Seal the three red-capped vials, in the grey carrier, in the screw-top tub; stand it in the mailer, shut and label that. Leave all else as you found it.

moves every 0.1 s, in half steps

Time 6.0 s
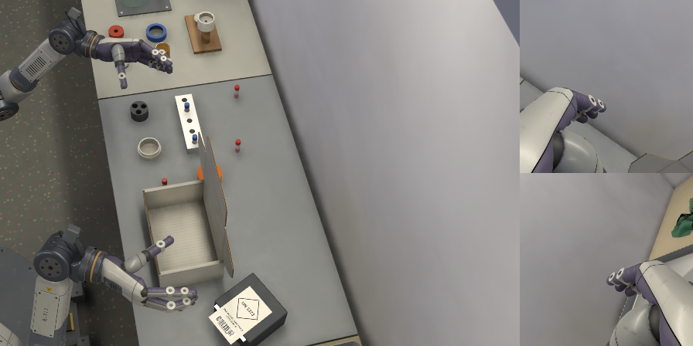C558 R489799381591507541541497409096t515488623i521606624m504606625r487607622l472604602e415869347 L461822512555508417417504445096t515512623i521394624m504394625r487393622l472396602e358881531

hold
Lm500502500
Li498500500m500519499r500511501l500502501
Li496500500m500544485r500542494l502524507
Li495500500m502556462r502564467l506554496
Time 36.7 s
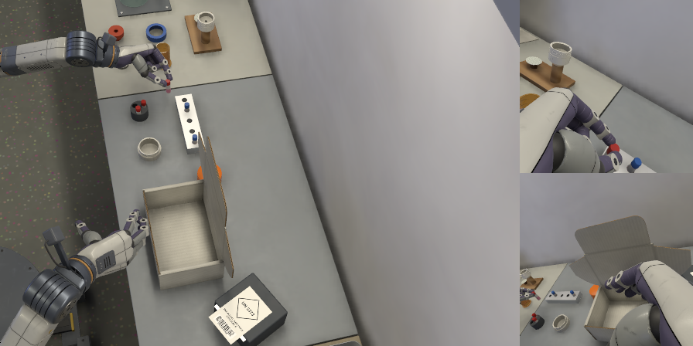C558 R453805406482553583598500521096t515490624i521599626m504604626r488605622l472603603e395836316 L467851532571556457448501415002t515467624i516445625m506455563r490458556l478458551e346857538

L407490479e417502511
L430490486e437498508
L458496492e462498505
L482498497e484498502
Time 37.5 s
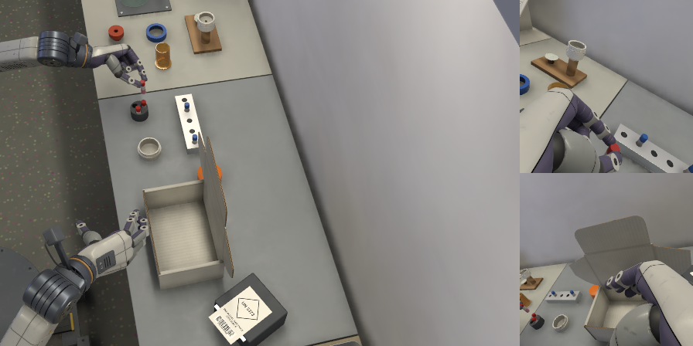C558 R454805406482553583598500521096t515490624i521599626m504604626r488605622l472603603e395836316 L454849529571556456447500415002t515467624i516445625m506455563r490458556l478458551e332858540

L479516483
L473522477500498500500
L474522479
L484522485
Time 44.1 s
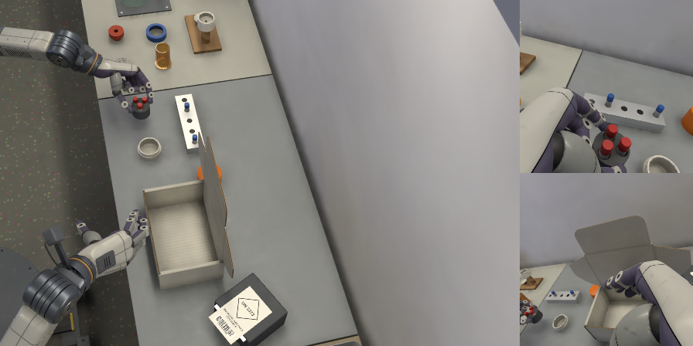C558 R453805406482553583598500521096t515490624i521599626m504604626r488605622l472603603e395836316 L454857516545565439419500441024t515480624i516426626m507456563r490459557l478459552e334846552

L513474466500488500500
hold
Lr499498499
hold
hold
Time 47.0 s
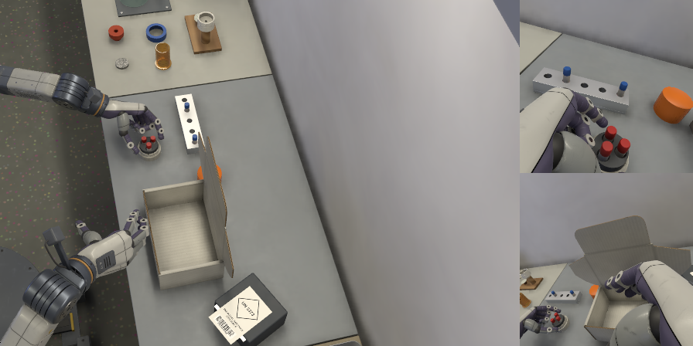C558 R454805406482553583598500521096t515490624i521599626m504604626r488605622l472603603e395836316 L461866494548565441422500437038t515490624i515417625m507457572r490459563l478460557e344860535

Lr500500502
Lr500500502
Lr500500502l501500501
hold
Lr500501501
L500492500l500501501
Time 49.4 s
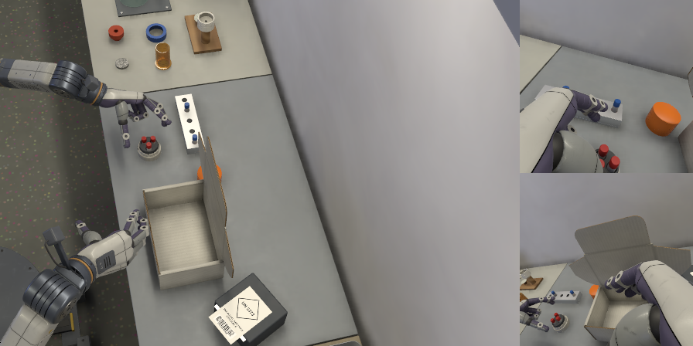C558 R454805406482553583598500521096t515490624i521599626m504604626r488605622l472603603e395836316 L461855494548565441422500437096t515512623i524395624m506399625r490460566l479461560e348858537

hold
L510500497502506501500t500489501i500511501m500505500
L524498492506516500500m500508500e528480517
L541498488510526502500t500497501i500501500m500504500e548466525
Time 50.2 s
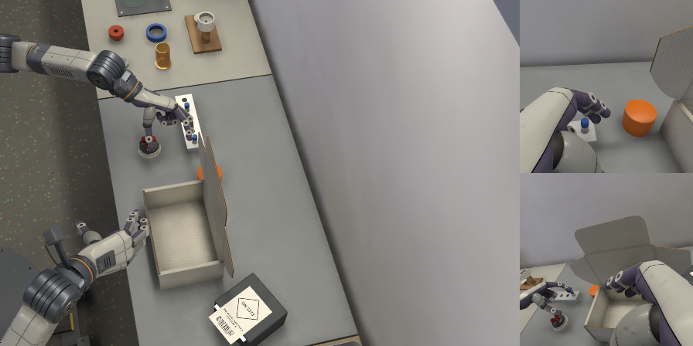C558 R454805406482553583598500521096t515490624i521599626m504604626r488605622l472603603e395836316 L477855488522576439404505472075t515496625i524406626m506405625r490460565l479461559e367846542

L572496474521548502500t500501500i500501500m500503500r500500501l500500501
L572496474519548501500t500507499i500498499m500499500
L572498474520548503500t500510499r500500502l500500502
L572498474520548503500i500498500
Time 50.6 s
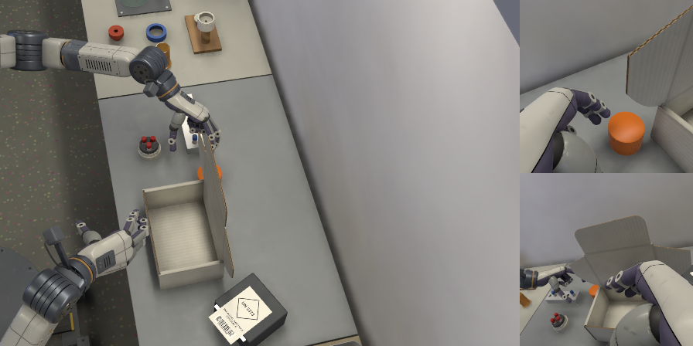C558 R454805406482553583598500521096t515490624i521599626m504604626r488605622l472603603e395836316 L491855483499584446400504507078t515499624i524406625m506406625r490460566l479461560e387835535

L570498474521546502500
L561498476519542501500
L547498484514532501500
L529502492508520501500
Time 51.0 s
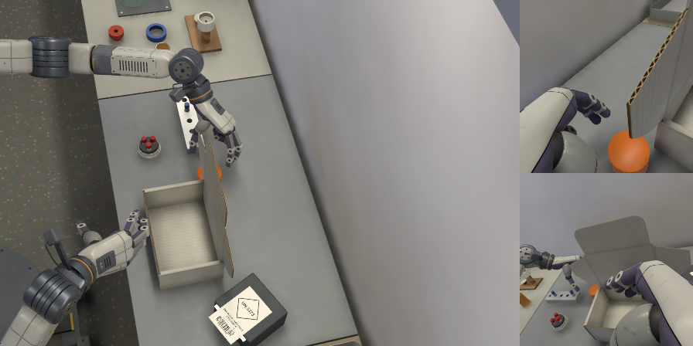C558 R454805406482553583598500521096t515490624i521599626m504604626r488605622l472603603e395836316 L502854479485589458406500534080t515500624i524405626m506406625r490460566l478461560e405821520

L511502498504508500500
hold
hold
hold
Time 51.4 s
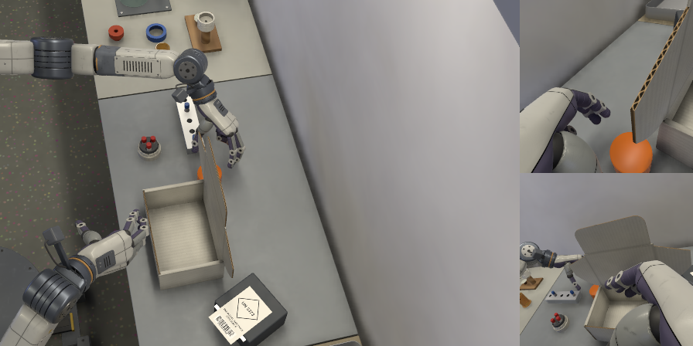C558 R453805406482553583598500521096t515490624i521599626m504604626r488605622l472603603e395836316 L502854479484590459407500536080t515500624i524405626m506406625r490460566l478461560e407818517

L498516493
L496530488
L492542482
L493546480
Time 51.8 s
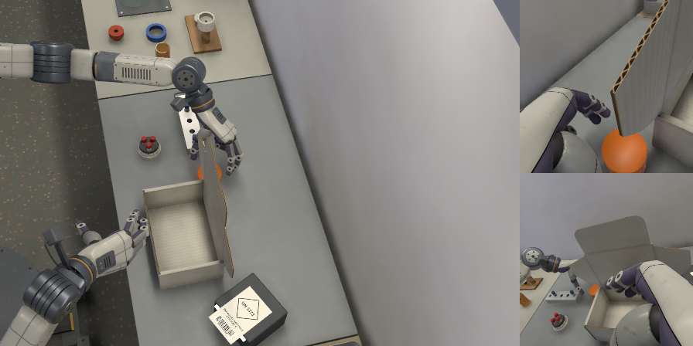C558 R454805406482553583598500521096t515490624i521599626m504604626r488605622l472603603e395836316 L501861476484590459407500536080t515500624i524405626m506406625r490460566l478461560e406821516

L491546479
L493534484
L497520490
hold
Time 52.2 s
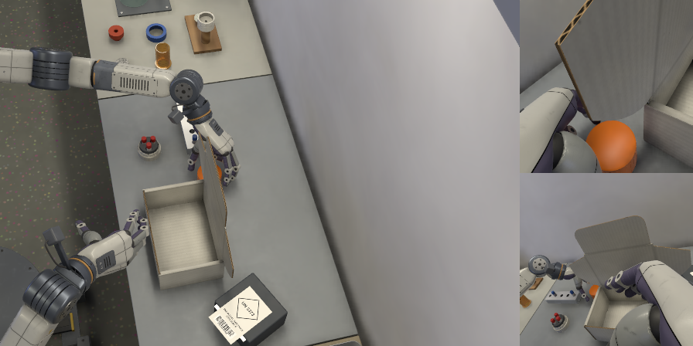C558 R454805406482553583598500521096t515490624i521599626m504604626r488605622l472603603e395836316 L500867474484590459407500536080t515500624i524405626m506406625r490460566l478461560e405825514

hold
Lt500494500i500505500m500506500
Lt500488500i500511500m500512500
Lt500488500i500511500m500512500
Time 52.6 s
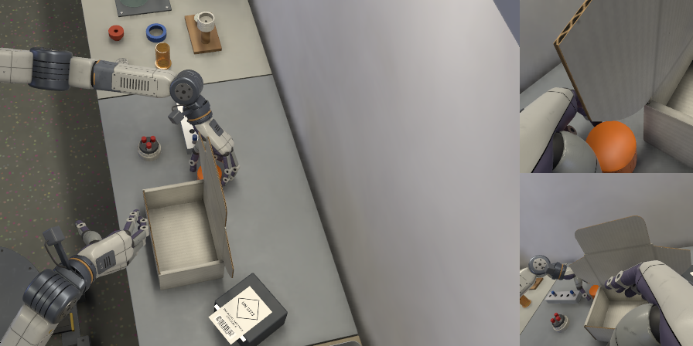C558 R454805406482553583598500521096t515490624i521599626m504604626r488605622l472603603e395836316 L501867474484590459407500536064t515493624i524413626m506414625r490460566l478461560e405825514

Lt500489500i500511500m500512500
Lt500489500i500511500m500512500
Lt500496500i500502500m500502500
Lt501481498i499506499m500507498r500499498l501500498
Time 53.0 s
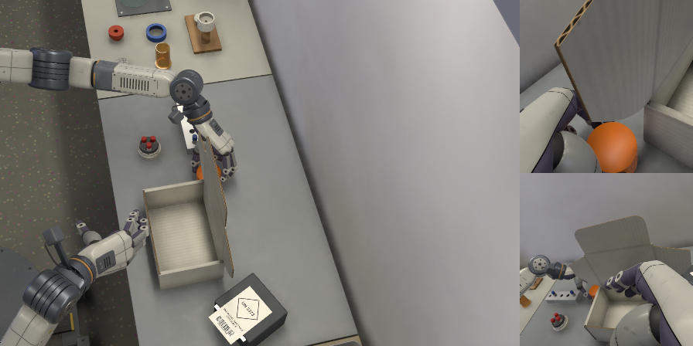C558 R454805406482553583598500521096t515490624i521599626m504604626r488605622l472603603e395836316 L501867474485590459407500536054t515489625i524420626m506420626r490460566l478461559e405825514

Lt502467493i499511498m499512496r500500497
Lt503464491i499515497m499516495r500500497l501500497
Lt503463490i499519497m499520495r500500497
Lr500500497l501500497
Lr500500497
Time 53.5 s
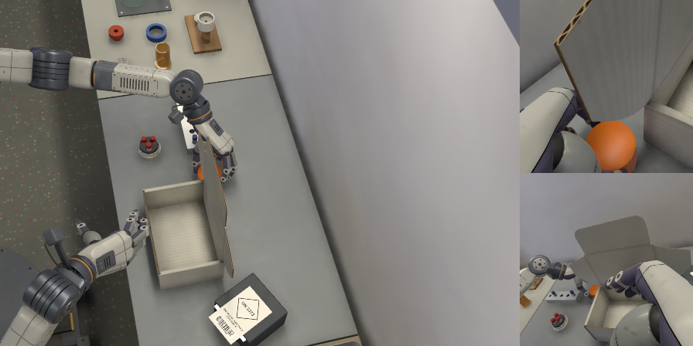C558 R454805406482553583598500521096t515490624i521599626m504604626r488605622l472603603e395836316 L501867474484590459407500536051t516486624i524419625m506419625r490460562l479461556e405825514

Lt502464490i498519497r500500497l500500498
Lr500500497l500500498
L500490504
L504472512r500499498l500499498
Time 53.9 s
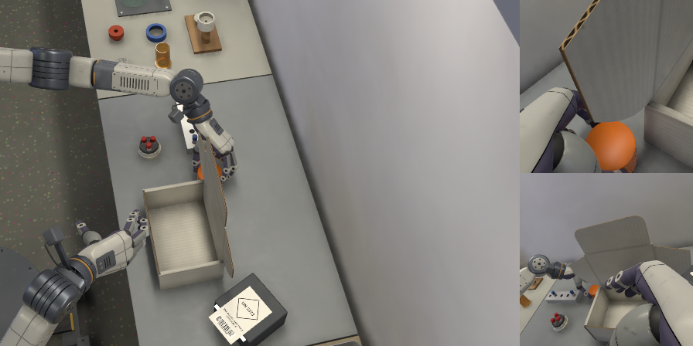C558 R454805406482553583598500521096t515490624i521599626m504604626r488605622l472603603e395836316 L501866474484590459407500536051t516486625i524420625m506419625r491460558l479461553e405825514

L510454525500492500500
L512446537500478500500
L512446546500462500500r499499499l500499499
L511452549500448500500
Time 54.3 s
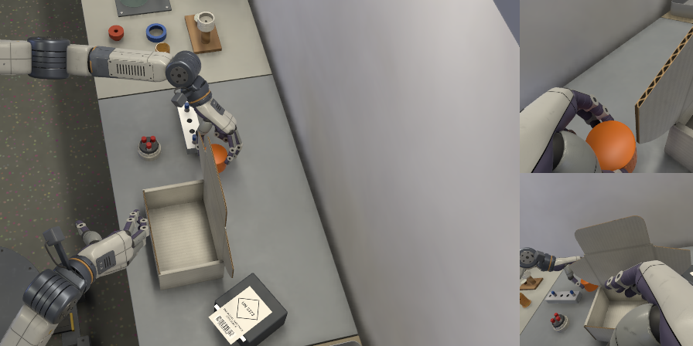C558 R454805406482553583598500521096t515490624i521599626m504604626r488605622l472603603e395836316 L503855482493590457401500517051t516486625i524420625m506419625r490459557l479459552e404822520

L500460549500438500500e465506562
L483470545500434500500r500499499l500499499
L463482541498434499500
L445492537498434499500
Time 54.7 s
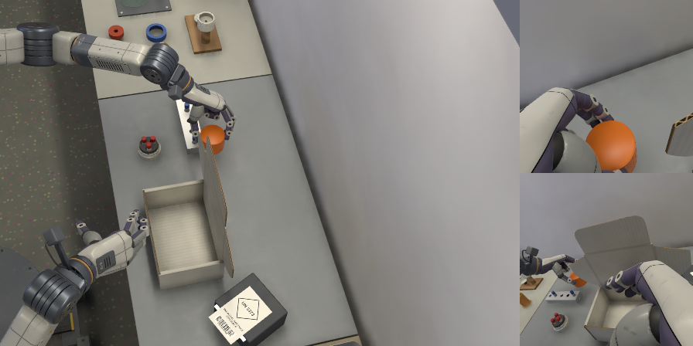C558 R454805406482553583598500521096t515490624i521599626m504604626r488605622l472603603e395836316 L499850491513590458404500471051t516486625i524420625m506419625r490458556l478458551e395825533

L433496534497434501500
L429498533499434502500
L428500530499434502500
L428500526500434500500
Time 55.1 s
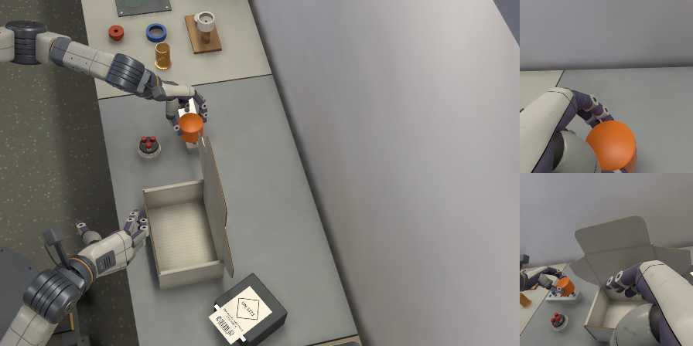C558 R454805406482553583598500521096t515490624i521599626m504604626r488605622l472603603e395836316 L485849498531590468428500431051t516486625i524420625m506419625r490458556l478458551e386832539

L427500521500434500500
L427502517499432502500e496518488
L426502508499434504500
L426502502499434502500
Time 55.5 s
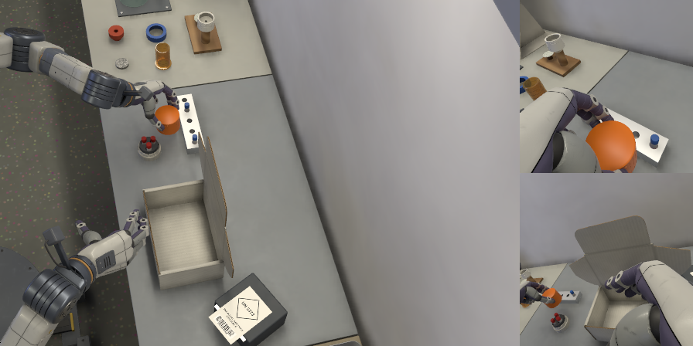C558 R454805406482553583598500521096t515490624i521599626m504604626r488605622l472603603e395836316 L471849502543589485467500405051t516486625i524420625m506419625r490458556l478458551e384836537

L440498488499446502500e525482490
L457500490501464503500e538408536
L470500501500474504500e536380550
L474504507499478504500t501464490m501520494r500499500e529394535
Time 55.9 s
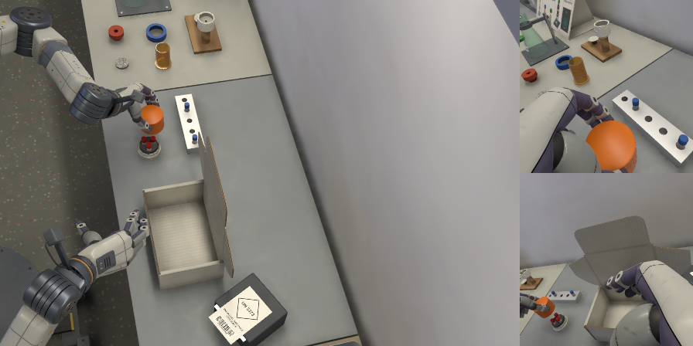C558 R454805406482553583598500521096t515490624i521599626m504604626r488605622l472603603e395836316 L463849502545589496491501400051t516486625i524420625m506419625r490458556l478458551e389824541

L477502500499480504500e528410517
L477500498499480504500e524420509
L477498500499478502500e523426502
L473500498499476502500e523428496
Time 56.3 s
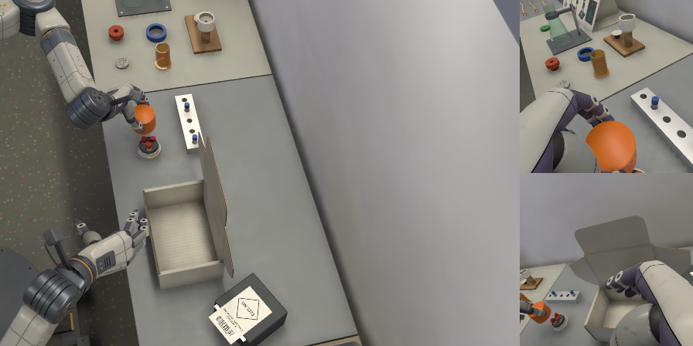C558 R454805406482553583598500521096t515490624i521599626m504604626r488605622l472603603e395836316 L458849502544590502506500400051t514486624i524420625m507419625r490457556l478458551e394807544

L475500499499478502500e521440491
Le511468494
Lt504463490
L500500500
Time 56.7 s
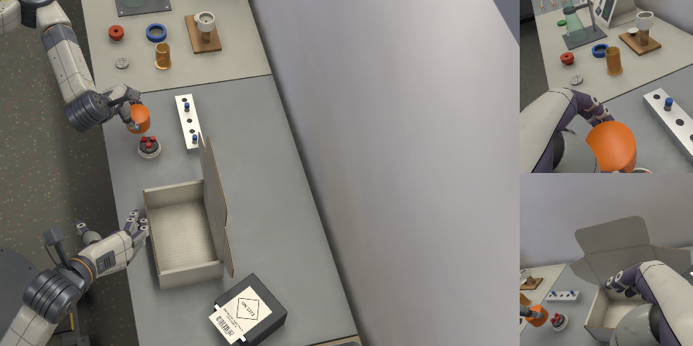C558 R454805406482553583598500521096t515490624i521599626m504604626r488605622l472603603e395836316 L454849502544590507516500401051t514486624i524420625m507419625r490457556l478458551e396800543

hold
L501500498
L510500487t505463490i497518497
L521502474
L529504464
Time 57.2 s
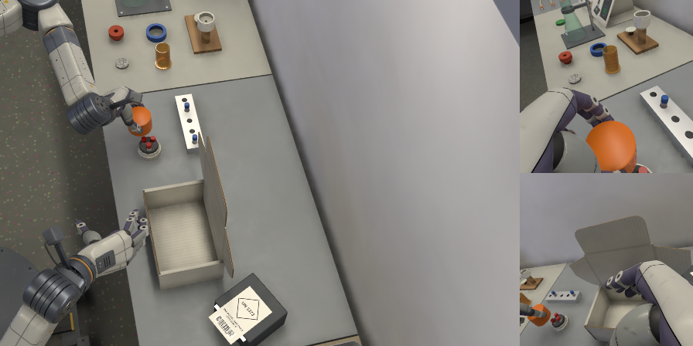C558 R453805406482553583598500521096t515490624i521599626m504604626r488605622l472603603e395836316 L456850499543590506516499401051t515486625i524420625m507419625r490457556l478458551e398800540

L532506461
L524514471
L513524484
L504532495e507508488
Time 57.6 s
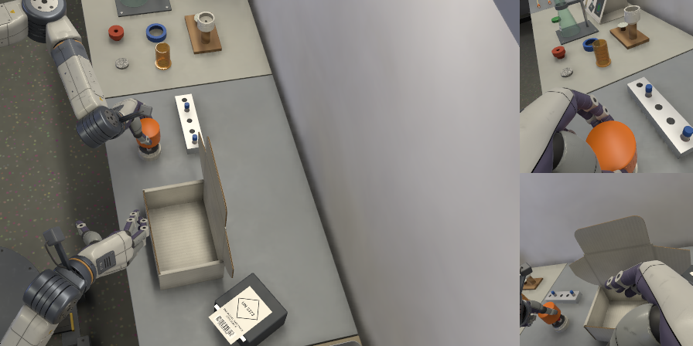C558 R454805406482553583598500521096t515490624i521599626m504604626r488605622l472603603e395836316 L461853493543590507516500401051t515486625i524420625m507420625r490457556l478458550e403802534

L501534498e503510493
L500528500
L500524500
R500500500 L500520500
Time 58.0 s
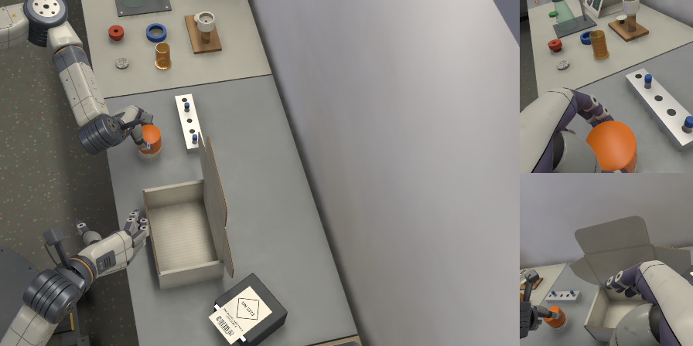C558 R454805406482553583598500521096t515490624i521599626m504604626r488605622l472603603e395836316 L461859493543590507516500401051t515486625i524420625m507420625r490457556l478458550e403805533

L500518500
L500518500
L500516500
L500512500
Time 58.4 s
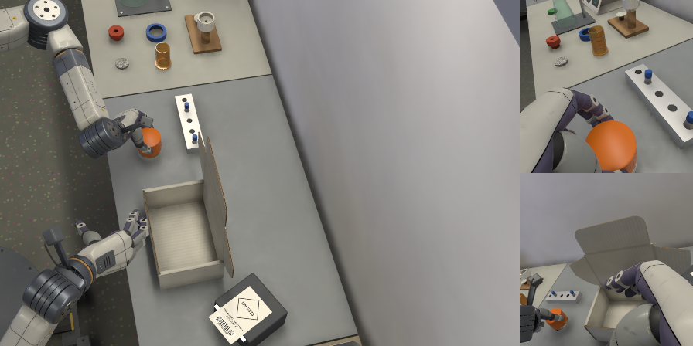C558 R453805406482553583598500521096t515490624i521599626m504604626r488605622l472603603e395836316 L461861493544590507516500401051t516486625i524420625m507420625r490457556l478458550e403806533

L500512500
hold
hold
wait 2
L502510501499508502500
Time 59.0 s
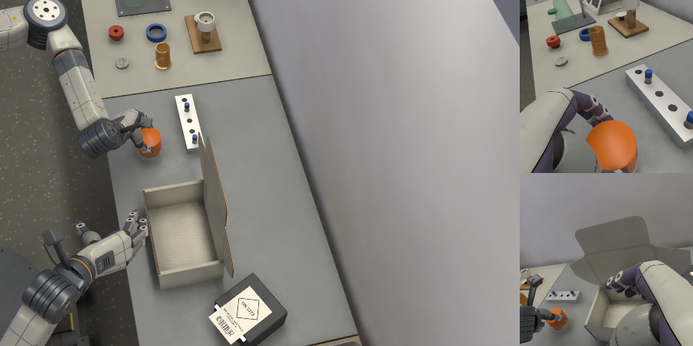C558 R453805406482553583598500521096t515490624i521599626m504604626r488605622l472603603e395836316 L461861493544590507516500401051t517486625i524420625m507420625r490457556l478458550e403807533

L501510503499518502500
L501510503499530502500
L500512504500540500500e477484536
L500512504500554500500e469476546
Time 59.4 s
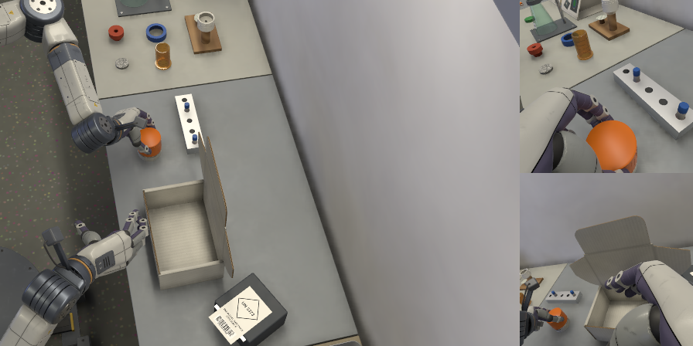C558 R453805406482553583598500521096t515490624i521599626m504604626r488605622l472603603e395836316 L461862493545589499497500400051t517487625i524420625m507420625r490457556l478458550e400804538

L502510505499562502500e459472557
L502510505499568502500t500463490m499519496
L502510505499568502500
L502512505501568503500
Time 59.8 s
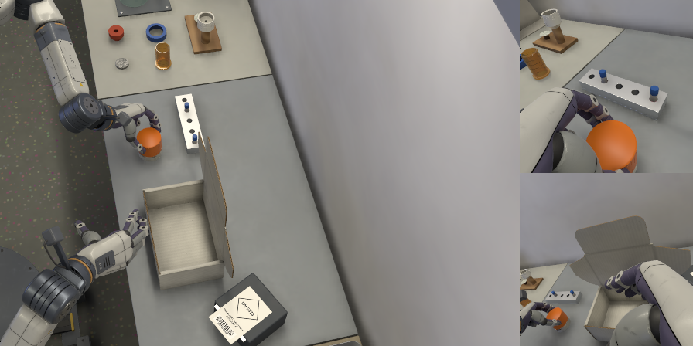C558 R453805406482553583598500521096t515490624i521599626m504604626r488605622l472603603e395836316 L461862493541589482459500409051t518487625i524420625m507420625r490457556l478458550e390799550

L502512505501568503500e444478549
L504512506499568502500
L505512504499568502500t499463490i499518497
L505512504499568502500
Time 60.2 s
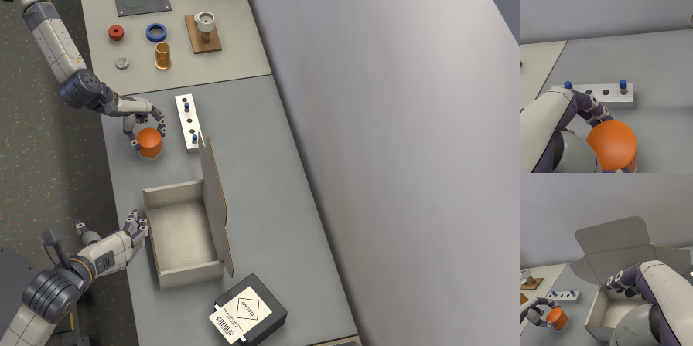C558 R453805406482553583598500521096t515490624i521599626m504604626r488605622l472603603e395836316 L462862494525590464418500443051t517487625i524420625m507420625r490457556l478458550e379795559

L503512503499568502500e476468517
Re500502500 L504514501499568502500e492456505
L504514501499566502500e513442490
L502512501500552500500e522444483
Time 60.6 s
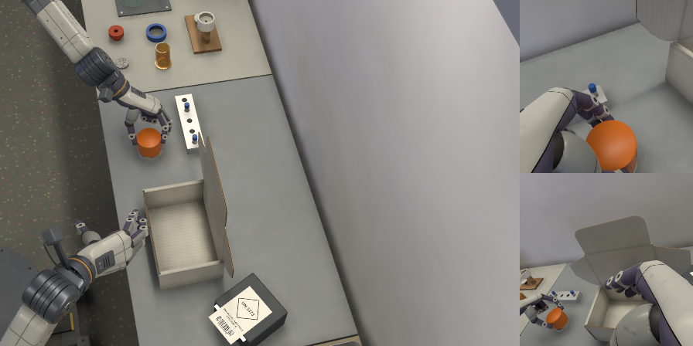C558 R453805406482553583598500521096t515490624i521599626m504604626r488605622l472603603e395836316 L462862494506590456401500486051t517486625i524420625m507420625r490457556l478458550e377785560

L502512501500536500500e526450478
L502512501502528501500e519474484
L502512501502526501500e508506495
L504512501501528503500e494550510
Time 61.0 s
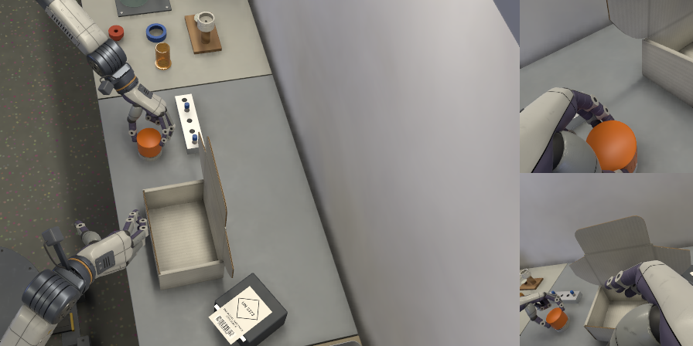C558 R453805406482553583598500521096t515490624i521599626m504604626r488605622l472603603e395836316 L462862494497590457400501509051t517487625i524420625m507420625r490457556l478458550e380779557

L504512501499538502500
L504512501499548502500t499463490
L504512500500556500500
L503512499500562500500
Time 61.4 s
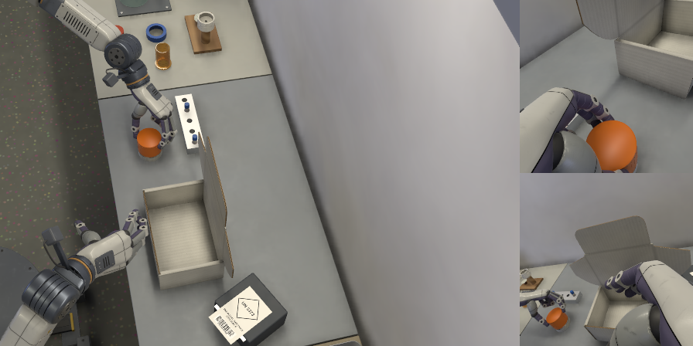C558 R453805406482553583598500521096t515490624i521599626m504604626r488605622l472603603e394836316 L463862494483590460408500539051t517487625i525420625m507420625r490457556l478458550e379794558

L503512497500566500500
L503512497499568502500
L503512497499568502500e561526442
L501512496500570500500e566518434
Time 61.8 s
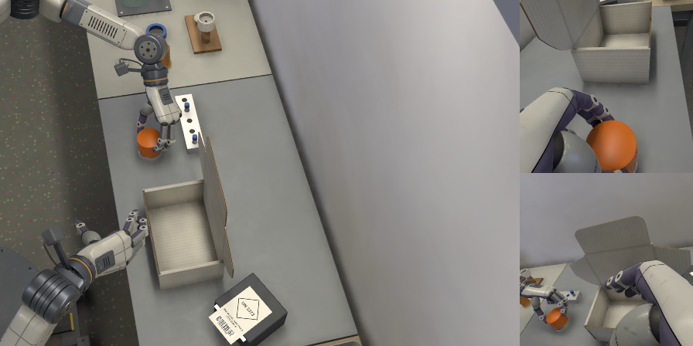C558 R453805406482553583598500521096t515490624i521599626m504604626r488605622l472603603e395836316 L463862494467590471435500576051t516487625i525420625m507420625r490457556l478458550e389802550

L502512494500570500500e566514423
L502512494500568500500e573510412
L500512496499564502500
L500512496502556501500
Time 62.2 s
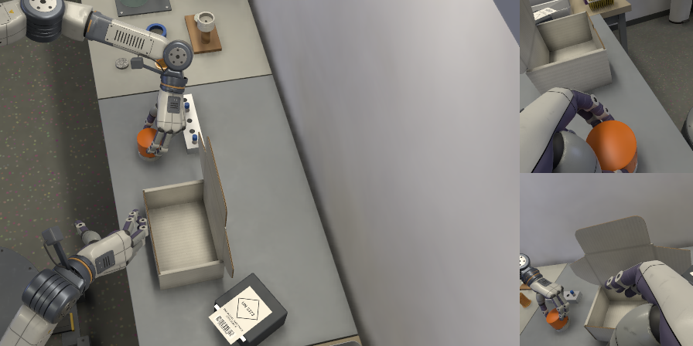C558 R453805406482553583598500521096t515490624i521599626m504604626r488605622l472603603e395836316 L463862493458590489476501597051t516487625i525420625m507420625r490457556l478458550e403804533

L500512496502544501500
L499512497500532500500
L498512499499522502500
hold
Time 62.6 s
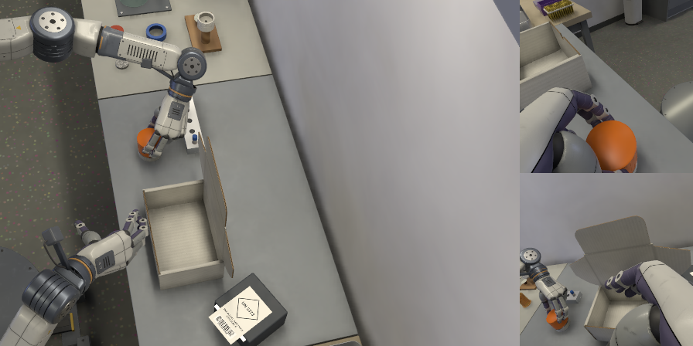C558 R453805406482553583598500521096t515490624i521599626m504604626r488605622l472603603e395836316 L463862493456590499500500600051t516487625i525420625m507420625r490457556l478458550e409804521

hold
hold
hold
Rt500499500i499505499m500493500r500499500
